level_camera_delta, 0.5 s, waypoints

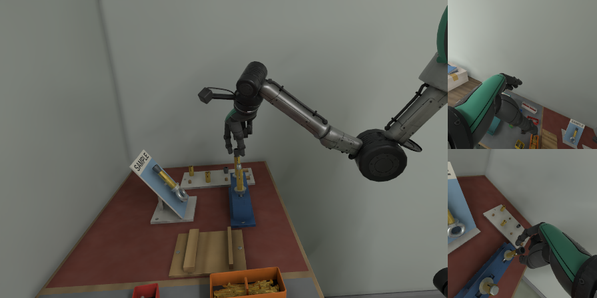R 16 249 701, 0 100 1, -25 -1 97, 5, tips 3 33 124, 28 62 125, 7 45 70, -10 41 62, -21 40 56. L 128 -171 146, -53 60 59, 78 8 62, 96, tips 15 12 123, 21 -106 124, 4 -106 125, -13 -107 122, -28 -104 102. Base. Camera 398, -2 33 94, 100 7 0

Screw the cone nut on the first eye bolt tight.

R500500500500500500495t509511499i495489497m500500500r500500499l500500500 L500500500 B500500500
